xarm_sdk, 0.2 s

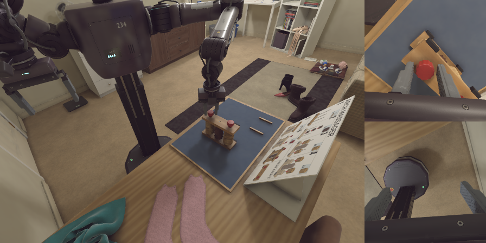R 368 -249 397, 0 0 -100, 0 -100 0, 110. L 403 279 155, 0 0 -100, 46 89 0, 36. Base. Camera 901 -57 662, -68 26 -68, 43 90 -9
right.set_servo_cartesian([367.7, -248.8, 396.5, -179.9, 0.1, 0.0])
right.set_gripper_position(850)
left.set_servo_cartesian([403.1, 278.5, 155.5, -180.0, -0.2, 152.7])
left.set_gripper_position(280)
base.move(0.0, 0.0, 0.0)

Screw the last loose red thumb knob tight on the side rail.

right.set_servo_cartesian([367.7, -249.0, 396.8, -180.0, 0.1, 0.0])
left.set_servo_cartesian([403.1, 277.9, 155.8, -180.0, -0.2, 181.7])
base.move(-0.1, 0.0, 0.0)
